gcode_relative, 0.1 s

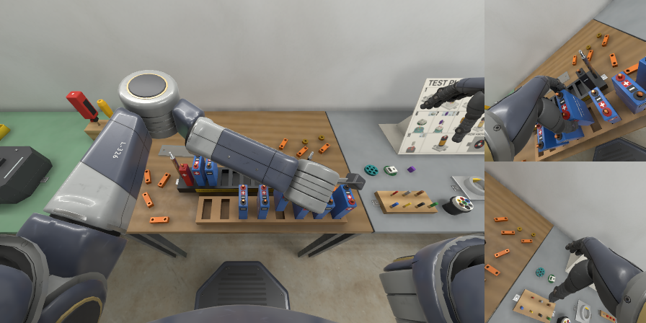R 450 -498 323, 0 -1 -100, 100 1 0, 96, tips 15 -12 123, 21 106 124, 4 106 125, -13 107 122, -28 104 102. L 355 -125 168, 0 0 -100, -100 0 0, 64, tips 15 -6 125, 24 -85 125, 6 -86 125, -10 -41 58, -21 -39 53. Base. Head 0 54. Camera 105 -3 630, 58 0 -81, 0 -100 0

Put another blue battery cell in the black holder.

T2 G91 G1 X19.9 Y7.5 Z0.6 A0.0 B0.0 C0.0 S49.3
